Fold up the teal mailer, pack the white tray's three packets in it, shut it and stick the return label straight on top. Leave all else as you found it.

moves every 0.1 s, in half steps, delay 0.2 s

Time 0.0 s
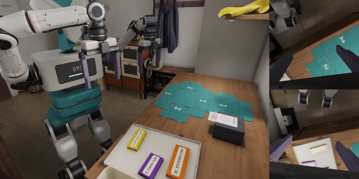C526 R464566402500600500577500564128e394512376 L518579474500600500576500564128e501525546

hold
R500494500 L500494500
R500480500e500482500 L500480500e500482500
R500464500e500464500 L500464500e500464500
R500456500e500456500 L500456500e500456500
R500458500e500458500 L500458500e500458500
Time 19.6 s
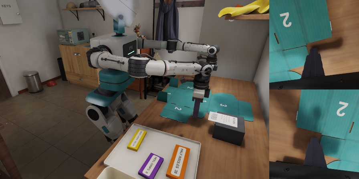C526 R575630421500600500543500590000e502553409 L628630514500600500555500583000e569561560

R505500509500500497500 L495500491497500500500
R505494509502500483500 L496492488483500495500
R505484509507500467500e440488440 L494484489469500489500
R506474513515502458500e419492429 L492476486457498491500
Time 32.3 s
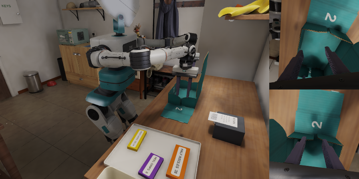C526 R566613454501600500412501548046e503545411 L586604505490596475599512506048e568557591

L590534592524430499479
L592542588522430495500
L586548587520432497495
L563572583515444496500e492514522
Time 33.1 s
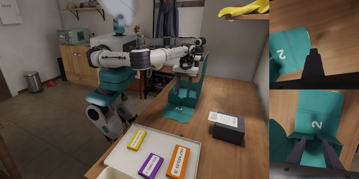C526 R566613454501600499412501548046e503544411 L616623544500600500554500584000e565560599

hold
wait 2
L502502496
hold
L500502497
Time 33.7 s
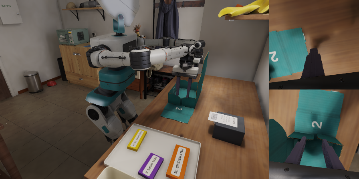C526 R566613454501600500412501548046e503544411 L616624545500600500554500584000e565560599

hold
hold
L503526498
L506546495
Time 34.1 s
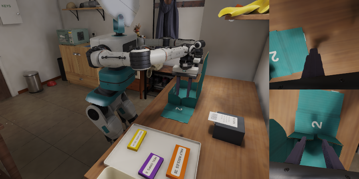C526 R566613454501600500412501548046e503544411 L616624544500600500554500584000e565560599

L499536486500502500500
L490514477
L492502483
L498502491497500500500
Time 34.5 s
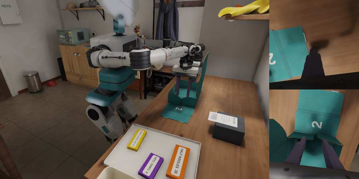C526 R566613454501600500412501548046e503544411 L615630542501600500554500584000e565563597

L498494491483500495500
L497484490469500489500
L494476487457498491500
L493474485452496497500
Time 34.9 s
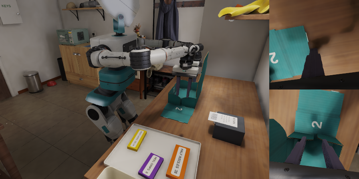C526 R566613454501600499412501548046e503544411 L615628541507599486553509584000e562563604

L490474485451488508500
L488474481452482517527
L482468464461488515500e483502524
L475462443472496507540e493496511
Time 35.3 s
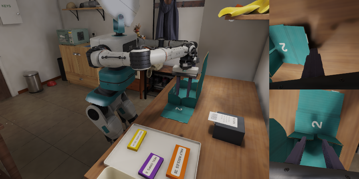C526 R566613454501600499412501548046e503544411 L614623540506590456545537582000e554565618

L471458431478498502540e497496505
L475458436483496498540
L478464433487494493528
L480474429490492490500
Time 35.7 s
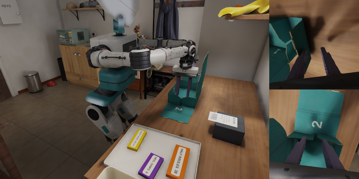C526 R566613454501600499412501548046e503544411 L608613526507580441541552575067e552564619

L480484429491492492500
L482492428493492491493
L484498428496490488500
L487502429499490486487
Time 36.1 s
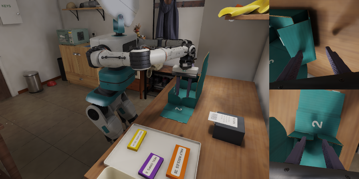C526 R566613454501600499412501548047e503544411 L603609510516576437541553574067e554565617

L489506435503492485500
L489510447504496486500e523500461
L495506471
L500504490
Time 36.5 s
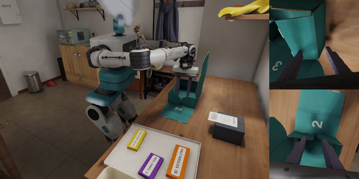C526 R566613454501600500412501548046e503544411 L601609499526575439543548577067e559566610

hold
hold
hold
hold
L509526493510498487492
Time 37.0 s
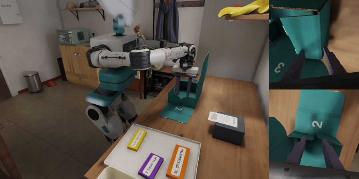C526 R566613454501600500412501548046e503545411 L600609497527574439543548577055e559566609

L516548488519496470488
L513560484526496462500
L513564487528496458492
L515562493525496455500
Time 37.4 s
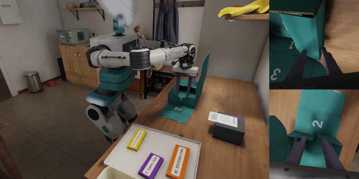C526 R565613454501600499412501548047e504544411 L603616496544574449548528583043e561568604

L510560497521496456496
L508538501512498473500
L507520502504500492479
L510510510
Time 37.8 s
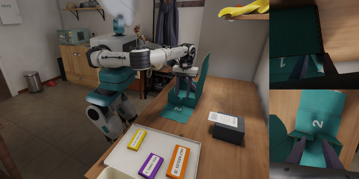C526 R565613454501600500412501548047e503545411 L605625496566564461550501587034e563576596

L511510514503498500490
L511508514506498501490
L510504513506496501490
L509504511506496501491
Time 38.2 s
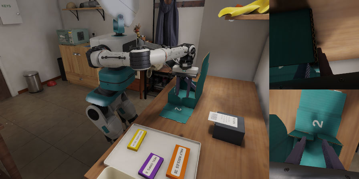C526 R565613454501600500412501548046e503545411 L606624497566563459552502586017e562576599

L507504509506496501492
L505506503506498501495
L505506503504496502495
L505504503503496500495
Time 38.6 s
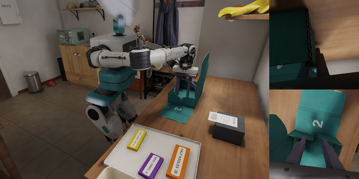C526 R565613454501600500412501548047e503545411 L606624498566563460552501586009e562575600

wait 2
L506512498499498496500
R493522501501502502505 L509520493494500489500
R481496502501512502500 L509528493492500486500e492522503
R466470502500524503495 L508536497492500486500
